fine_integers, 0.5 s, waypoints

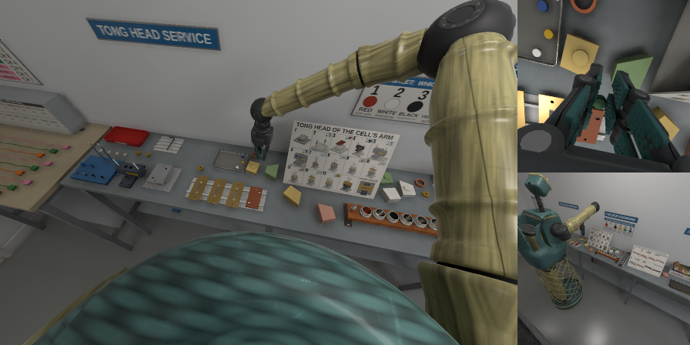R 683 136 988, 0 -1 -100, -4 -100 1, 15. Base. Camera 122 16 1637, 57 14 -81, 23 -97 0
68254,13551,98804,31329,-686,65,1524,0,0,0

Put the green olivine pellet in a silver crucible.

64822,-6418,98360,31232,-679,-72,1222,-6,1,-4
